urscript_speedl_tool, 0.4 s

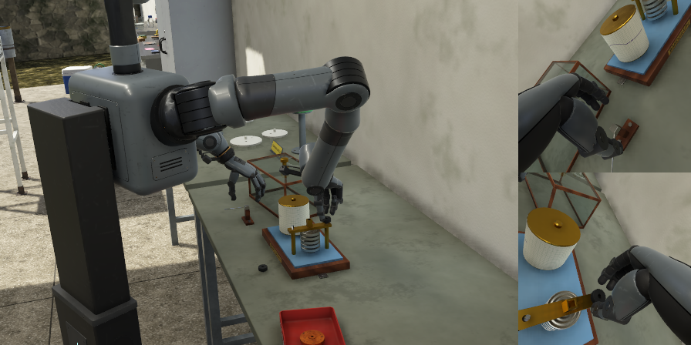R 148 693 1580, 1 100 0, 48 -1 88, 30, tips 16 23 124, 26 70 125, 6 70 125, -13 41 65. L -84 744 1858, 0 100 0, -99 0 17, 64, tips 17 -6 124, 27 -87 125, 6 -87 124, -16 -87 121. Base. Camera 837, -2 34 94, 100 6 0

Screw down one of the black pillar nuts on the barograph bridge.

speedl(in_tool([-0.002, -0.003, 0.001, 0.01, 0.00, -2.08]), a=5) # right
rq_move(174) # right
set_thumb([0.000, 0.000, 0.000]) # right
set_index([0.000, 0.000, 0.000]) # right
set_middle([0.000, 0.000, 0.000]) # right
set_ring([0.000, 0.000, 0.000]) # right
speedl(in_tool([0.000, 0.000, 0.000, 0.00, 0.00, 0.00]), a=5) # left
rq_move(84) # left
set_thumb([0.000, 0.000, 0.000]) # left
set_index([0.000, 0.000, 0.000]) # left
set_middle([0.000, 0.000, 0.000]) # left
set_ring([0.000, 0.000, 0.000]) # left
set_base([0.000, 0.000, 0.000])
